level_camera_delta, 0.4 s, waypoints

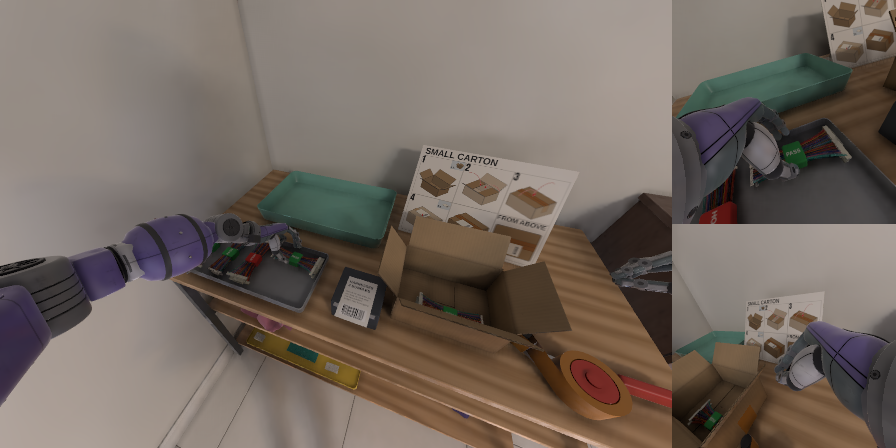R 543 362 243, -70 66 25, 22 -14 97, 0, tips 14 41 123, 21 51 126, 4 50 125, -12 51 122. L -138 531 452, 38 92 -10, -39 6 -92, 49, tips 15 -15 125, 24 -79 125, 7 -79 125, -10 -40 66. Base. Head 9 43. Camera 577, 0 68 74, 100 0 0

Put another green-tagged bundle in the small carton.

R500500500500500500500t500502500i500497499m500499499r500500500 L510524497500500500499t500500499i500500500m499500500r500500499 B500500500
